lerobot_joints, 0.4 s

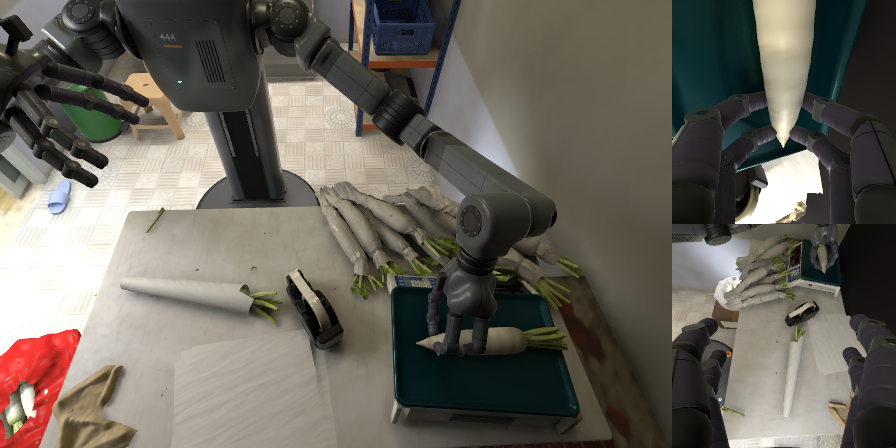R joints 63 43 -24 124 106 -90 72, 519 -22 1165, 10 75 -66, 99 2 17, 151, tips 22 -87 176, 22 87 176, -22 87 176, -22 -87 176. L joints 50 51 -16 61 -124 87 -16, 777 537 880, 41 -8 -91, 91 -5 41, 34, tips 22 27 176, 22 -27 176, -22 -18 173, -22 17 172. Torso joints 504. Camera 953 306 1533, -57 4 -82, 4 100 2
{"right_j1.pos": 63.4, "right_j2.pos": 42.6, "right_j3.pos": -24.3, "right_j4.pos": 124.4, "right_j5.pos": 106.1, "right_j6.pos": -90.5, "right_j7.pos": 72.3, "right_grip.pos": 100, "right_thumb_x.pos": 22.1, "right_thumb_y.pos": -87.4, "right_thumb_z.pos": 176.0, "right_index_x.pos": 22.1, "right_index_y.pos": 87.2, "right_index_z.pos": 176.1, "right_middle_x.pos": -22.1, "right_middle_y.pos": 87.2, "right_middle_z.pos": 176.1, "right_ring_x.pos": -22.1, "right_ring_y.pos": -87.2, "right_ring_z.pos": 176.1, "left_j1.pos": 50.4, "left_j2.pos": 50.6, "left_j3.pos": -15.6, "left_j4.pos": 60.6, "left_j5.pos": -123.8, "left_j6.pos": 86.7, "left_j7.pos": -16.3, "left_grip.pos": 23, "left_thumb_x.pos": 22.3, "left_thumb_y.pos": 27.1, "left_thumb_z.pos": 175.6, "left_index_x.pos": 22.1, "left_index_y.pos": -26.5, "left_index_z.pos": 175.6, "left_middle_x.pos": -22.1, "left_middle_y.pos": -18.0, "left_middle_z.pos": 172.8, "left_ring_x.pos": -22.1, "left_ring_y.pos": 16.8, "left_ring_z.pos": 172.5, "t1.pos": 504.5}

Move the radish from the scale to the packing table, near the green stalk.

{"right_j1.pos": 63.4, "right_j2.pos": 42.6, "right_j3.pos": -24.4, "right_j4.pos": 124.4, "right_j5.pos": 106.0, "right_j6.pos": -90.5, "right_j7.pos": 72.3, "right_grip.pos": 100, "right_thumb_x.pos": 22.1, "right_thumb_y.pos": -87.4, "right_thumb_z.pos": 176.0, "right_index_x.pos": 22.1, "right_index_y.pos": 87.2, "right_index_z.pos": 176.1, "right_middle_x.pos": -22.1, "right_middle_y.pos": 87.2, "right_middle_z.pos": 176.1, "right_ring_x.pos": -22.1, "right_ring_y.pos": -87.2, "right_ring_z.pos": 176.1, "left_j1.pos": 50.2, "left_j2.pos": 52.6, "left_j3.pos": -15.0, "left_j4.pos": 66.3, "left_j5.pos": -122.4, "left_j6.pos": 88.7, "left_j7.pos": -12.7, "left_grip.pos": 13, "left_thumb_x.pos": 22.1, "left_thumb_y.pos": -1.8, "left_thumb_z.pos": 163.5, "left_index_x.pos": 22.1, "left_index_y.pos": 11.8, "left_index_z.pos": 157.2, "left_middle_x.pos": -22.1, "left_middle_y.pos": 8.0, "left_middle_z.pos": 160.8, "left_ring_x.pos": -22.1, "left_ring_y.pos": -9.3, "left_ring_z.pos": 159.2, "t1.pos": 504.7}
